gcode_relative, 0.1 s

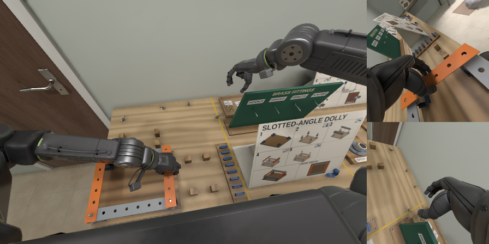R 491 -262 310, 0 0 -100, 86 50 0, 40, tips 12 13 104, 20 66 106, 5 66 105, -8 34 55, -18 32 50. L 280 22 108, 0 5 -100, 0 100 5, 30, tips 12 -18 104, 20 -61 106, 5 -61 106, -9 -36 47, -18 -35 43. Base. Head -9 54. Camera 125 -12 644, 57 -9 -81, -15 -99 0

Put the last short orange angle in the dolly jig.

T1 G91 G1 X0.0 Y0.0 Z0.0 A0.0 B0.0 C0.0 S40.6
T2 G91 G1 X0.3 Y-0.5 Z-0.8 A-0.3 B-0.4 C0.0 S15.6
